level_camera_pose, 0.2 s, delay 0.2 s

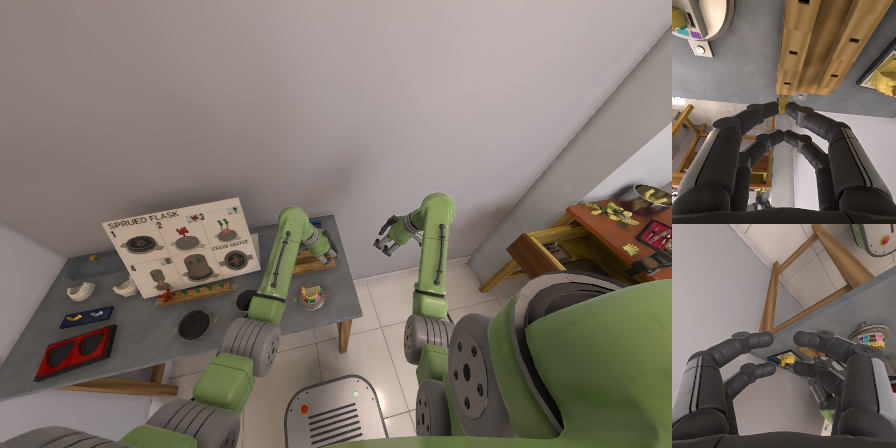R 159 636 449, -39 89 24, -46 4 -89, 19, tips 19 -17 130, 18 17 131, -18 17 131, -18 -17 131. L -17 697 436, 41 90 15, -33 -1 94, 4, tips 19 8 147, 18 -12 147, -18 -5 145, -18 6 145. Base. Camera 779, 0 77 64, 100 0 0
R540659362461589524454504411019t500500500i500500500m500500500r500500500 L496674359541590515467499594004t500500500i500500500m500500500r500500500 B500500500

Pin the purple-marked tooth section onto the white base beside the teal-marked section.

L493670354535590526441499580000t500491496i500513495m500509496r500491496
